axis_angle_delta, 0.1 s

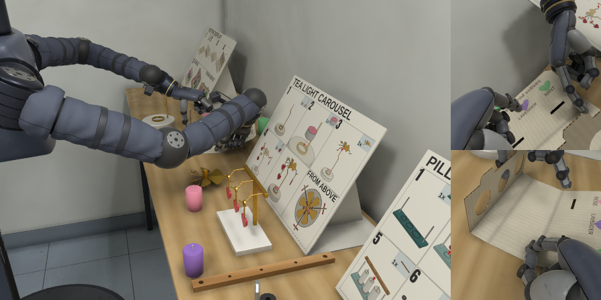R 580 -23 796, -41 -3 -91, 32 93 -18, 0, tips 33 78 95, 28 112 120, 5 40 64, -10 38 59, -22 37 55. L 580 140 850, 31 -20 -93, -77 52 -37, 69, tips 16 9 123, 15 -106 124, 6 -44 74, -10 -40 66, -22 -39 60. Base. Camera 155 -1129 1355, 34 85 -42, 93 -38 -2

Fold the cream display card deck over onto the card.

right position: -0.2 -0.1 -0.8; rotation: -0.95 0.32 0.04 2.0; thumb: 0.0 -0.1 0.0; index: -0.3 -0.4 0.2; middle: 0.0 0.0 0.0; ring: 0.0 0.0 0.0; little: 0.0 0.0 0.0
left position: 0.3 0.0 -0.1; rotation: 0.07 1.00 0.00 0.7; gripper: 6.8; thumb: -0.1 -0.1 0.0; index: 0.0 0.0 0.0; middle: 0.0 0.0 -0.1; ring: 0.0 0.0 -0.1; little: 0.0 0.0 -0.1
base: 0.0 0.0 0.0
